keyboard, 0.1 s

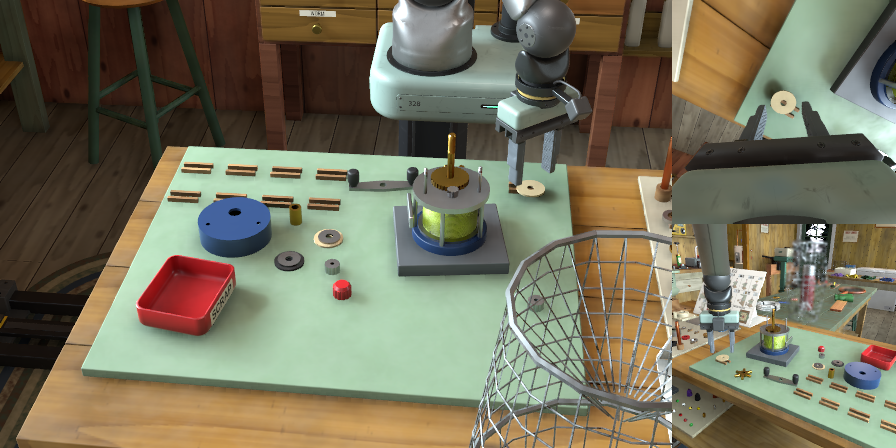R 261 798 1204, 0 100 0, -86 0 -50, 50. Base. Camera 855, -2 59 80, 100 3 0

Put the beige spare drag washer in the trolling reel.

> d1 f7 w1
